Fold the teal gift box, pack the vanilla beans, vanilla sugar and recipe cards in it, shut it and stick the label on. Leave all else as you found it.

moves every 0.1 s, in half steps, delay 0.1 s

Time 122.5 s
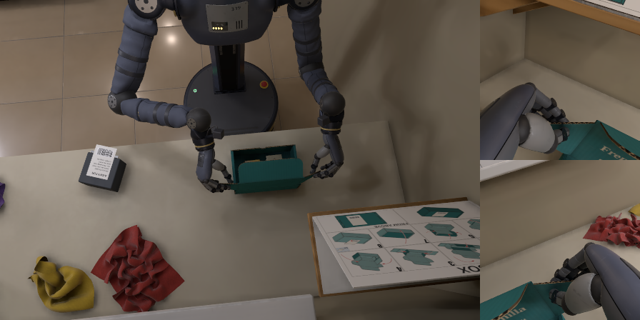C576 R497773302564565459445502417003t515536624i521552625m504556626r488562622l472553609e412773370 L564773311450566444425499566000t514461623i520449624m504445625r487442623l472448609e572798414

R540508539497510500500t503520492i499491495m500492496r500494498 L455508529497490500500i500510496e503508527
R543514536491506498500t504516494i499489495m501490496r501493497l500499500 L453514522492494500500t503482493i500513495r500502499e490512537
R540522534486504498500 L456520522484496499500t501482493i500512495m500502499e480518552
R533530538480502498500t504516494i500490496m501492497r501496498 L459528527480498498500t497482492e488518576
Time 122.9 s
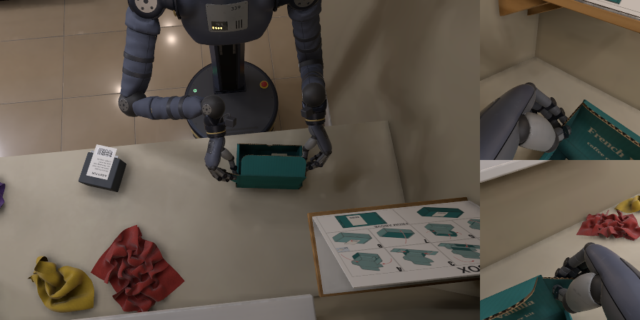C576 R502773309560563450437498422000t513543622i520554625m504557626r487562622l472551609e418778371 L558774317456563436419503558000t520460624i521443626m504449624r488448620l472448609e571800422

R532540545477500495500m500491496r500496499 L462536533476502500500t498481492m500503499e492516595
R527550544476498494500 L470542535474506498500e500508606
R522558542477496495500r500496499 L475548534474508498500e498502606
R517568532479496497500 L479550526474508498500e489498598
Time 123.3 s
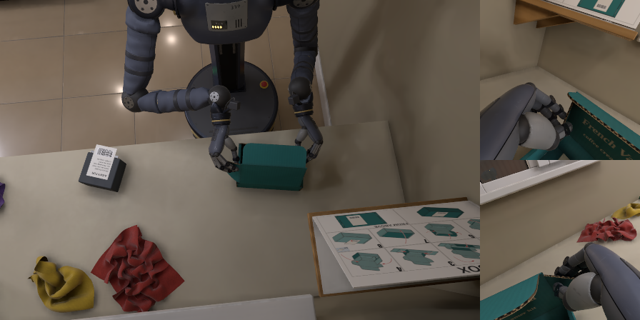C576 R504776318560549437435484426000t514546621i522556626m504560627r488565622l471550609e416784379 L554779325461551423417516553002t522457623i520433628m504447625r488448620l472448609e569803444

R514572521479496497500 L482550519474508498500e487494586
R510576512480496498500 L485550511476508500500e490490567
R509578508484496499500r500494498 L486548503480508498500t494486493m501501499e485492549
R507582504494496500500 L487550499486508498500t494486493m501502499e482496532
